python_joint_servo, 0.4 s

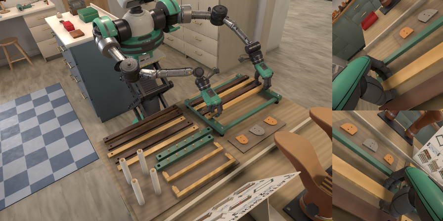R joints 76 2 -81 61 35 -68 66, 621 80 72, 1 1 -100, 100 1 1, 23, tips 15 27 124, 24 65 126, 6 65 125, -10 43 56, -22 42 51. L joints 85 63 -94 75 77 -38 19, 617 417 72, 0 0 -100, -100 0 0, 23, tips 16 -28 125, 24 -66 125, 6 -66 126, -10 -43 56, -22 -42 51. Torso joints 247. Base. Camera 1264 -509 839, -68 34 -65, 52 85 -11
right.servo_j([1.332, 0.033, -1.422, 1.071, 0.603, -1.191, 1.148])
right.gripper.move(0.023)
right.move_thumb(0.015, 0.027, 0.124)
right.move_index(0.024, 0.065, 0.126)
right.move_middle(0.006, 0.065, 0.125)
right.move_ring(-0.010, 0.043, 0.056)
right.move_little(-0.022, 0.042, 0.051)
left.servo_j([1.481, 1.103, -1.649, 1.304, 1.347, -0.665, 0.328])
left.gripper.move(0.023)
left.move_thumb(0.016, -0.028, 0.125)
left.move_index(0.024, -0.066, 0.125)
left.move_middle(0.006, -0.066, 0.126)
left.move_ring(-0.010, -0.043, 0.056)
left.move_little(-0.022, -0.042, 0.051)
torso.move(0.247)
base.move(0.000, 0.000, 0.000)

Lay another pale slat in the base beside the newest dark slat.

right.servo_j([1.321, 0.029, -1.427, 1.062, 0.594, -1.179, 1.153])
right.gripper.move(0.008)
right.move_thumb(0.016, 0.044, 0.119)
right.move_index(0.023, 0.055, 0.123)
right.move_middle(0.005, 0.057, 0.122)
right.move_little(-0.021, 0.041, 0.052)
left.servo_j([1.505, 1.094, -1.705, 1.294, 1.361, -0.634, 0.336])
left.gripper.move(0.009)
left.move_thumb(0.018, -0.045, 0.120)
left.move_index(0.023, -0.059, 0.123)
left.move_middle(0.006, -0.057, 0.122)
left.move_ring(-0.011, -0.042, 0.056)
left.move_little(-0.021, -0.041, 0.051)
